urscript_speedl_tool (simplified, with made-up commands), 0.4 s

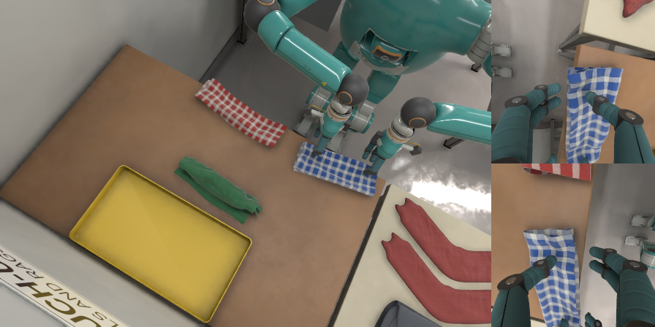R 273 837 348, -6 98 -17, 37 18 91, 49, tips 0 -33 146, 12 32 147, -12 32 147. L 419 839 289, -8 97 -21, -36 -22 -91, 36, tips 0 27 146, 12 -26 147, -12 -26 147. Base. Camera 1669, 6 95 32, 100 -7 0

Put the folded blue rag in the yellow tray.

right: speedl(in_tool([0.002, 0.009, 0.023, 0.56, 0.06, 0.14]), a=5)
right: rq_move(141)
right: set_thumb([0.000, -0.005, 0.000])
right: set_index([0.000, 0.007, 0.000])
right: set_middle([0.000, 0.007, 0.000])
left: speedl(in_tool([0.001, -0.011, 0.017, -0.51, -0.07, 0.14]), a=5)
left: rq_move(176)
left: set_thumb([0.000, 0.004, 0.000])
left: set_index([0.000, -0.004, 0.000])
left: set_middle([0.000, -0.003, 0.000])
set_base([0.000, 0.000, 0.000])
